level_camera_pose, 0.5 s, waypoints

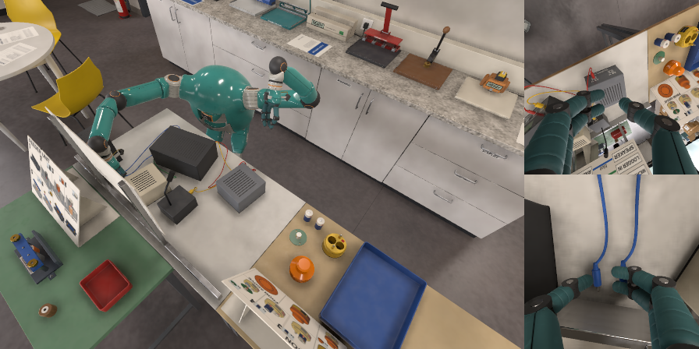R -677 1053 748, -5 100 3, 88 6 -46, 25, tips 0 -34 139, 12 8 139, -12 8 140. L 53 775 840, -11 88 -46, 45 -37 -81, 19, tips 0 19 145, 12 -18 146, -12 -17 146. Base. Camera 1931, 2 81 59, 100 -3 0
R331763437495600503588506454025t500500500i500500500m500500500 L513694460489588454545463419019t500500500i500500500m500500500 B500500500

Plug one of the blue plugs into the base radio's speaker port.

R328758439494600502593506463037t500491506i500504504m500504504
